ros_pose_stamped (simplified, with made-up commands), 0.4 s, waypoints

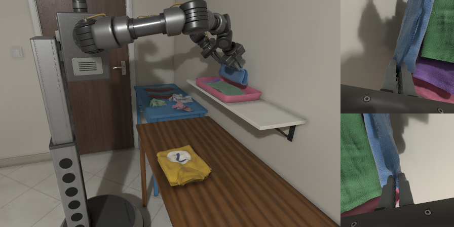R 792 -221 486, 68 19 -71, 73 -6 68, 7. L 816 -7 486, 63 -32 -71, -73 7 -68, 6. Base. Camera 19 -1168 699, 35 86 -38, 93 -37 1
right_pose: {position: {x: 0.7922, y: -0.2208, z: 0.4863}, orientation: {x: 0.650, y: 0.658, z: 0.331, w: 0.186}}
right_gripper: {position: 0.0073}
left_pose: {position: {x: 0.8159, y: -0.0066, z: 0.4857}, orientation: {x: -0.587, y: 0.714, z: -0.349, w: 0.154}}
left_gripper: {position: 0.0058}
base: {forward: 0.0000, left: 0.0000, turn_left: 0.000}

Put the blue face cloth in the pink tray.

right_pose: {position: {x: 0.7521, y: -0.2169, z: 0.4111}, orientation: {x: 0.668, y: 0.665, z: 0.299, w: 0.148}}
right_gripper: {position: 0.0060}
left_pose: {position: {x: 0.7730, y: -0.0019, z: 0.4119}, orientation: {x: -0.605, y: 0.722, z: -0.315, w: 0.117}}
left_gripper: {position: 0.0047}
